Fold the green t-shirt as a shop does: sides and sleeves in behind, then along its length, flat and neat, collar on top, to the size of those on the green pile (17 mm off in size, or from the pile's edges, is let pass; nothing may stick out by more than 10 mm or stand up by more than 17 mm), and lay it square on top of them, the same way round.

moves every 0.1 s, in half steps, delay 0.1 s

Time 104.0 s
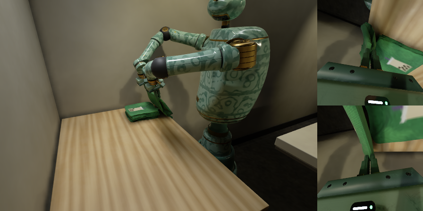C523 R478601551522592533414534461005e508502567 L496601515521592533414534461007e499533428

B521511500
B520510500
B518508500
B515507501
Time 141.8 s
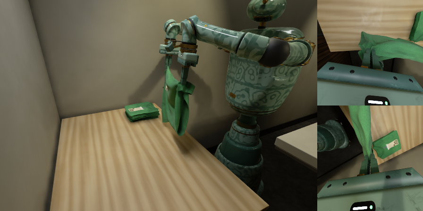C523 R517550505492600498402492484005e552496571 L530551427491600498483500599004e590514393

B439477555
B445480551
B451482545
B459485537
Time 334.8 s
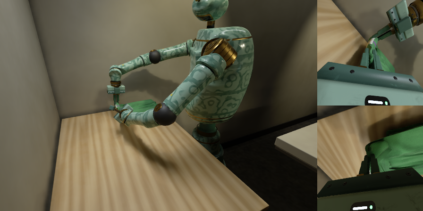C523 R428614517495599491591508541006e493539553 L437615496458521588566440546009e506573400

R478500493495500512500 L477494491492504517500
R477498491495500512500 L477494491492504517500
R477498491497500511500 L477496490492502517500
R477498491497500511500 L477496490494502516500
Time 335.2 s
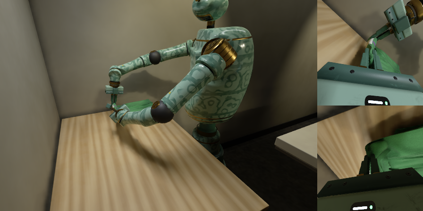C523 R423614516487598488590517541006e493540552 L432614494458521588573450546009e503571402

R479498491495500512500 L479494491493504514500
R479498491495500512500 L481494492493504514500
R482500494496500509500 L483496492493502512500
R484500494498500507500 L483496492495502512500
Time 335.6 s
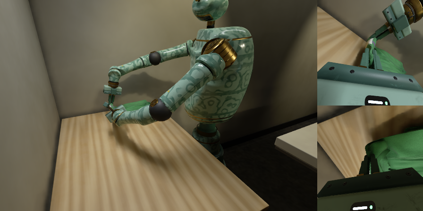C523 R418614514480597485588525540006e493541551 L427613493458521588579460547009e502570404

R488498495498500507500 L486496493496502509500
R491498496498500507500 L489498497498502507500
R494498500 L496498499497500505500
L500498500499500502500e496494499
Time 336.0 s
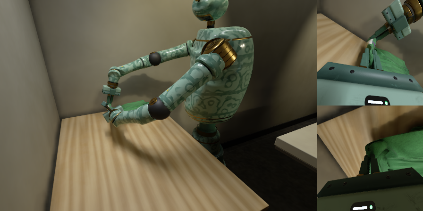C523 R416614513476596483587529540006e493542550 L424613491458521588582466547009e500569405

R499498498
hold
hold
hold
hold
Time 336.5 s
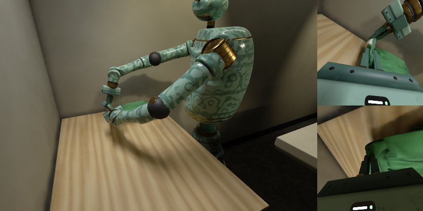C523 R416614513476596483587529540006e493542549 L424612491458521588582467547009e500568405

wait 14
R502492501 L502492499
R504486501500498500500 L504486501
R507480502501498498500 L507480502500500500500
R509478504 L509478504
R510474506501500496500 L511474503502500499500
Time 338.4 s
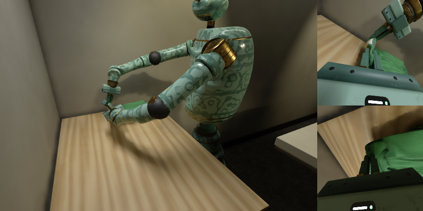C523 R416612513477596483587528541006e493540551 L425610492458521588582466547009e500567403

R512472505502500493500 L512472505
R516472506504500491500 L514468507501500498500
R519472508504500491500 L519468508
R521468509504500491500 L521468509
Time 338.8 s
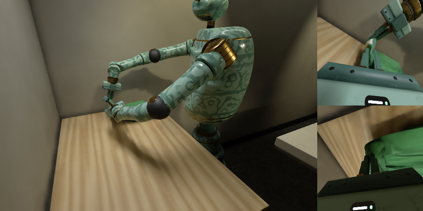C523 R419607514481597485588524541006e493537554 L427605493458521588581465547009e500565399

R523468510505500488500 L524468512502500499500
R526470514507500486500 L526470512501500498500
R528474513507500486500 L528472513
R531474515506500484500 L531474515501500498500
